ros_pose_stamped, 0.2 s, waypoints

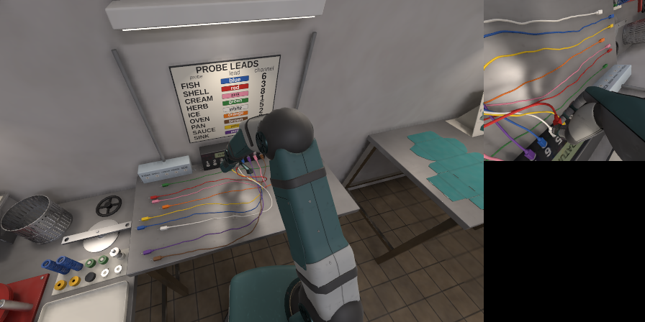R 615 197 965, 63 -39 -67, -8 83 -55, 0, tips 18 36 124, 16 58 126, 7 45 62. Base. Head 0 48. Camera 19 172 1661, 67 -1 -74, -1 -100 0
pose: {position: {x: 0.6154, y: 0.1969, z: 0.9650}, orientation: {x: -0.133, y: 0.905, z: -0.259, w: 0.310}}
gripper: {position: 0.0003}
thumb: {thumb_x: 0.0181, thumb_y: 0.0359, thumb_z: 0.1242}
index: {index_x: 0.0165, index_y: 0.0577, index_z: 0.1260}
middle: {middle_x: 0.0066, middle_y: 0.0448, middle_z: 0.0621}
base: {forward: 0.0000, left: 0.0000, turn_left: 0.000}
head: {pan: -0.009, tilt: 0.839}

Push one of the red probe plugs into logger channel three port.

pose: {position: {x: 0.6271, y: 0.2531, z: 0.9054}, orientation: {x: -0.196, y: 0.891, z: -0.259, w: 0.318}}
gripper: {position: 0.0000}
thumb: {thumb_x: 0.0211, thumb_y: 0.0680, thumb_z: 0.1081}
index: {index_x: 0.0228, index_y: 0.0254, index_z: 0.1088}
middle: {middle_x: 0.0065, middle_y: 0.0449, middle_z: 0.0624}
head: {pan: -0.009, tilt: 0.837}
